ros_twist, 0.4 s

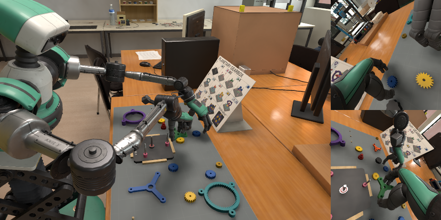R 589 -42 841, 2 1 -100, 69 72 2, 48, tips 15 12 124, 24 75 125, 6 75 125, -9 40 59, -21 40 54. L 714 73 783, 0 0 -100, -77 64 0, 60, tips 15 -9 124, 24 -85 125, 6 -85 126, -10 -41 66, -22 -39 60. Base. Camera 401 -784 1377, 16 86 -49, 98 -17 2

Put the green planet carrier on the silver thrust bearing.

right_twist: {linear: {x: -0.143, y: 0.054, z: 0.007}, angular: {x: 0.00, y: 0.01, z: -1.02}}
right_gripper: {position: 0.033}
right_thumb: {thumb_x: 0.000, thumb_y: 0.000, thumb_z: 0.000}
right_index: {index_x: 0.000, index_y: 0.000, index_z: 0.000}
right_middle: {middle_x: 0.000, middle_y: 0.000, middle_z: 0.000}
right_ring: {ring_x: -0.002, ring_y: 0.002, ring_z: -0.003}
right_little: {little_x: -0.001, little_y: 0.004, little_z: -0.005}
left_twist: {linear: {x: 0.000, y: 0.000, z: 0.000}, angular: {x: 0.00, y: 0.00, z: 0.00}}
left_gripper: {position: 0.061}
left_thumb: {thumb_x: 0.000, thumb_y: 0.000, thumb_z: 0.000}
left_index: {index_x: 0.000, index_y: 0.000, index_z: 0.000}
left_middle: {middle_x: 0.000, middle_y: 0.000, middle_z: 0.000}
left_ring: {ring_x: 0.000, ring_y: 0.000, ring_z: 0.000}
left_little: {little_x: 0.000, little_y: 0.000, little_z: 0.000}
cmd_vel: {linear: {x: 0.000, y: 0.000}, angular: {z: 0.000}}
